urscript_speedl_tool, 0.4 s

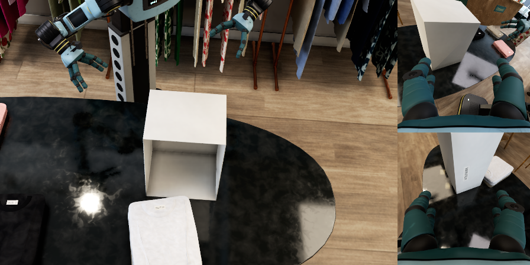R -319 1299 1248, 71 59 -39, -45 -6 -89, 112, tips 19 -66 131, 19 66 131, -19 66 131, -19 -66 131. L 179 1239 1397, -61 47 -63, -79 -30 53, 112, tips 19 66 131, 19 -66 131, -19 -66 131, -19 66 131. Camera 2424, 5 79 61, 100 -6 0

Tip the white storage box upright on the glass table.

speedl(in_tool([0.000, 0.000, 0.000, 0.00, 0.00, 0.00]), a=5) # right
rq_move(0) # right
set_thumb([0.000, 0.000, 0.000]) # right
set_index([0.000, 0.000, 0.000]) # right
set_middle([0.000, 0.000, 0.000]) # right
set_ring([0.000, 0.000, 0.000]) # right
speedl(in_tool([0.023, 0.004, 0.097, 0.18, 0.21, -0.64]), a=5) # left
rq_move(0) # left
set_thumb([0.000, 0.000, 0.000]) # left
set_index([0.000, 0.000, 0.000]) # left
set_middle([0.000, 0.000, 0.000]) # left
set_ring([0.000, 0.000, 0.000]) # left
